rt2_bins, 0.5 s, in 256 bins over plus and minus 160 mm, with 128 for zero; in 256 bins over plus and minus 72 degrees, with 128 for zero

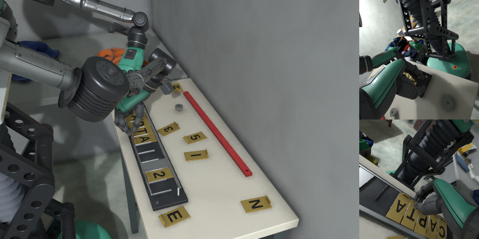R 339 45 28, -1 0 -100, -100 -2 1, 0, tips 15 41 124, 23 55 125, 6 55 125, -10 43 56, -22 42 51. L 367 232 62, -2 -2 -100, 60 80 -3, 12, tips 15 -33 124, 24 -60 125, 6 -60 125, -10 -40 66, -22 -39 59. Camera 228 -741 608, 26 78 -57, 95 -32 0

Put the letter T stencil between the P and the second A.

0 128 127 128 128 128 128 233 128 122 128 128 133 128 128 132 128 128 128 128 128 128 128 128 128 128 128 128 128 222 128 128 128 128 128 128 128 128 128 128 128 128 128 128 128
